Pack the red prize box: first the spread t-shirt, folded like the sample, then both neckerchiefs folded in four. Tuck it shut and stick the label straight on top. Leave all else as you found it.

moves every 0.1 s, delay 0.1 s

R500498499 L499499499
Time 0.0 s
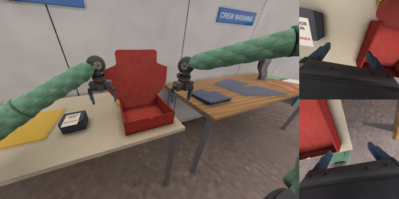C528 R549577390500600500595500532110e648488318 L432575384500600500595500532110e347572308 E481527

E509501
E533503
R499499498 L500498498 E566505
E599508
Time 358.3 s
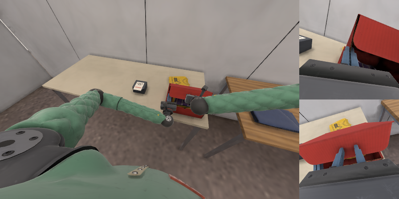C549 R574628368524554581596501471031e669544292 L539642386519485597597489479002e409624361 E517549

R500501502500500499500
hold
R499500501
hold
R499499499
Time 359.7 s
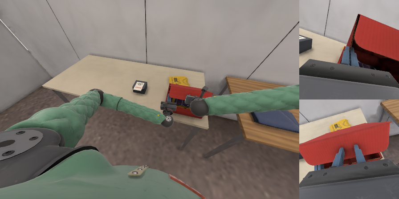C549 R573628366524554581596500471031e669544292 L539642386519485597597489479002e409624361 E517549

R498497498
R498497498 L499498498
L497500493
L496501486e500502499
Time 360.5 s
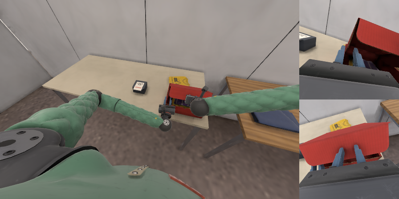C549 R573627366524554581596500471032e669544292 L534642378521491597597491478026e406624360 E517549

L466490510486502509500e459472500
L470490511486502509500e464471500
L483489516485502507500e476472504
L494487520485501506500
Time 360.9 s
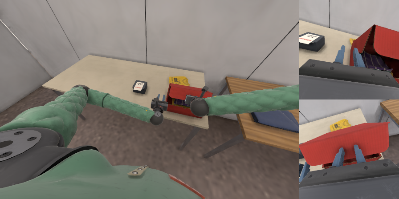C549 R573627366525554581596500471031e670544292 L523639381523511597597498477026e390614360 E517549

L500491514490501503500
L501496504496500501500
hold
hold
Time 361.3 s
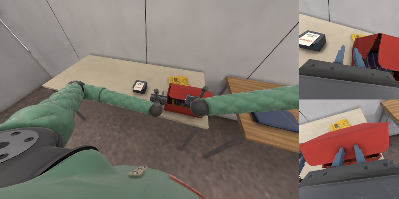C549 R573627366524554581596500471032e669544292 L521636387523526594597500476026e386607362 E517549

hold
L501493510493501502540
L502488521486501504540
L502484525483501504540e498474511
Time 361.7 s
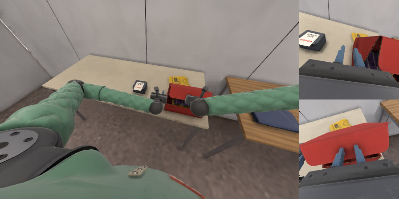C549 R573627366525554581596500471031e669544292 L522634391523533592597501475036e386606362 E517549

L501485524483501504533e499473511
L501484523483501504500e500475510
L502485523483502504500e502477509
L504486522483502504500e507479510
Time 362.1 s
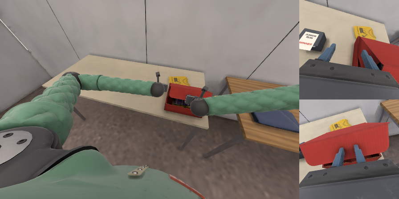C549 R573627366524554581596500471032e669544292 L522629401522556580596500474080e385595366 E517549

L508488522483501505500e513483512
L518494521483500505500e527488516
L528500521483500505500e538493518
L533502520484500505500e544495518
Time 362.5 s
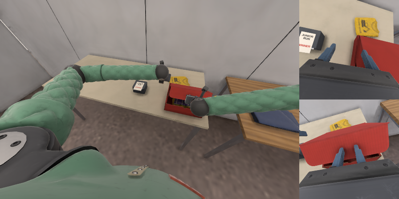C549 R573627366525554581596500471031e670544292 L529625412518576562596500472080e391587372 E517549

L533503520484500504500
L533502520483500504500
L532502519484500505500
L532502519484500505500
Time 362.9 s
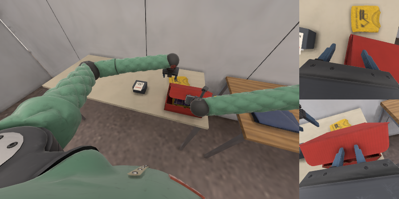C549 R573627365524554581596500471032e669544291 L541627420513589543596500472080e409585378 E517549

L533503518484500504500
L536508514486500503500
L536514508489500503500e555505503
L537518506489499503500e558504501
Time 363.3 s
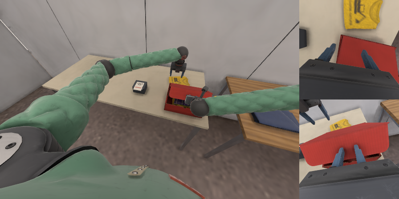C549 R573627365524554581596500471032e669544291 L558631428506598519596500472080e431584382 E517549

L537517506490499503500
L538518505490499503500
L536517505490499503500
L532515504492499502500
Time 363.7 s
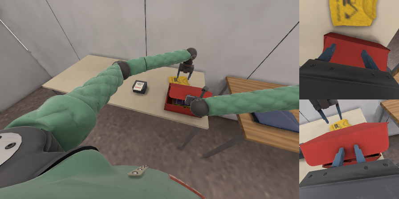C549 R572627365524554581596500471032e669544291 L575640431500600502596500474080e454586381 E517549

L527513503493499501500
L519509503495500501500
L513506502496500501500
L506502500
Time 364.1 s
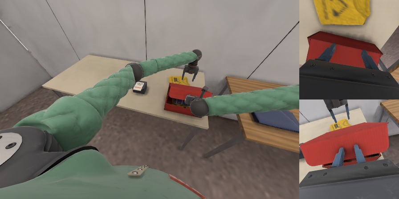C549 R572627365524554581596500471031e668544291 L586645432498600491597500474080e473587377 E517549

hold
hold
hold
L499501499
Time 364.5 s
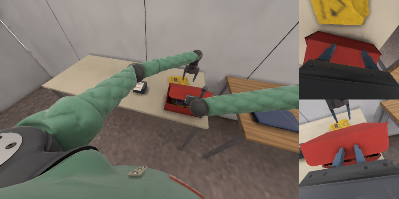C549 R572627365525554581596500471031e668544292 L587646433498599490597500475080e477587376 E517549

L499505499
L499509499500501500500
L499512499
L499513499
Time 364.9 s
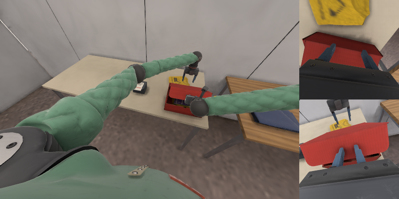C549 R572627365524554581596500471032e668544291 L588649433497599490597500474080e477588376 E517549

L498513499500501500500e513504494
L498512498e512502495
L498513498e512505494
L498513497
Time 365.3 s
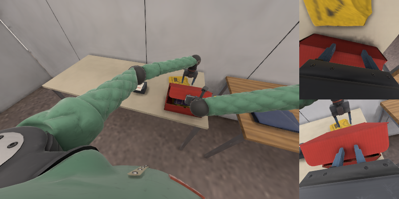C549 R572627365524554581596500471031e668544291 L587656432497599490596500473080e478590375 E517549

L498512496
L497510493
L496507490
L496503491
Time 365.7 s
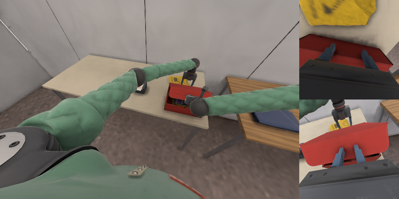C549 R572627365524554581596500471032e668544291 L587661431497599490596500473080e477593374 E517549

L497501492
L498500493
hold
hold
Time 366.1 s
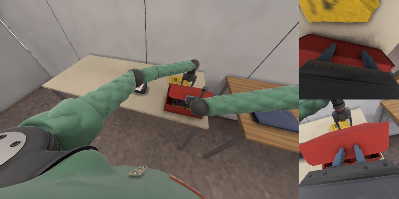C549 R572627365524554581596500471032e668544291 L586662428497600490596500473080e475595374 E517549

L499498498
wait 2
R499500501
R500502501
R500505501501500500500
R500507501502499499500e499505502
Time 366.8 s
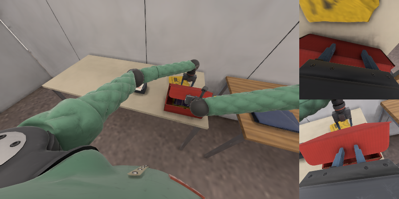C549 R572627365524554581596500471031e668544291 L586662428497599490596500473080e475595375 E517549

R500508502502499499500
R500510503502499499500
R500511502502500499500
R500511501503500499500
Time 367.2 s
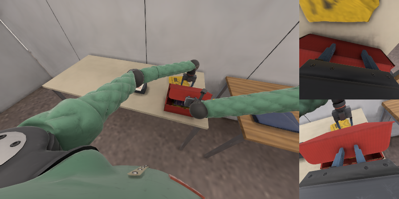C549 R572631366523552582596500473031e668547292 L586663428497599490596500473080e475595374 E517549

R500511501503500499500
R500511501503500499500e500519500 Le512502496
R499511501503500499500e502523497
R499511500503500499500e502524496
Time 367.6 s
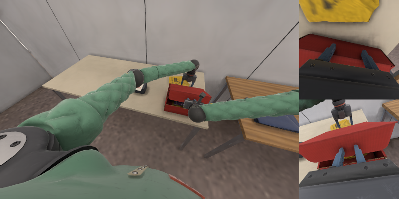C549 R572636366524548585596500473031e668553292 L586663428497600490596500473080e475595375 E517549

R499511499502500499500e500519498
R499511499502500499500e499514500
R499511499e497511502
R499512499502500499500e497510503
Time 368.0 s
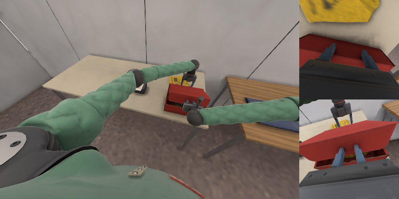C549 R572641365524544586596500473031e668561291 L586663428497600490596500473080e475595375 E517549

R499510499
R499508500
R499506500501501500500
R500504500
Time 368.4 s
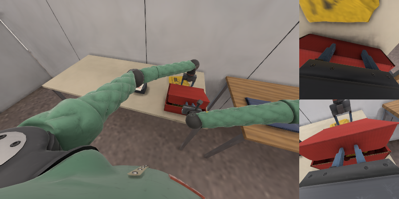C549 R572645364524543587596500473031e667564292 L586662428497600490596500473080e475595375 E517549

R500502501
R500500501500500499500
hold
hold
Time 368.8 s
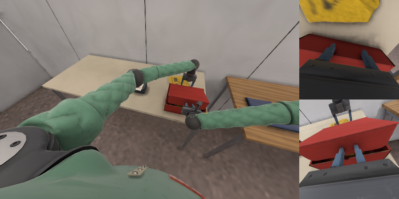C549 R572646364525542587596500473032e667566292 L586662428497600491596500473080e475595375 E517549

hold
R500501502
R500502503
R500504502
R500506501
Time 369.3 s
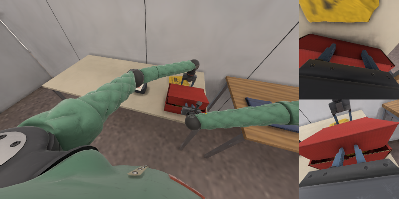C549 R572647364525542588596500473032e667566292 L586662428497600491596500473080e475595375 E517549

R499507501501500500500
R499507500e502513495
R499507499e502516493
R500507499e502515493
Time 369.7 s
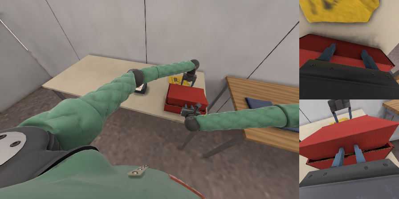C549 R572650363524541588596501473032e667570291 L586662428497600491596500473080e475595374 E517549

R500505499e501511495
R499503500
R499501500
hold
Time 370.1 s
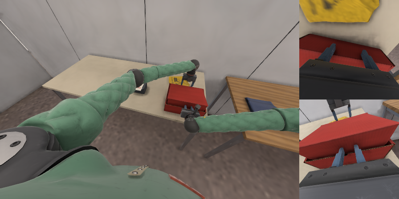C549 R572652363524541588596500473032e668575289 L586662428497600491596500473080e475595375 E517549

hold
hold
R498498497499500499540
R496496492498500500540
R494493488496500501540
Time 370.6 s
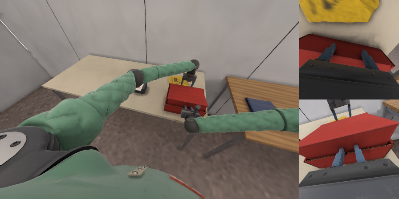C549 R572653362524541588596500473032e668575289 L586662428497600490596500473080e475595374 E517549

R492489486493500502540e503490499 L499497498
R493484491489500503524e504480500 L499491500
R495481497486500504500e503474500 L498483501501501499500
R495479500484500504500 L498473502
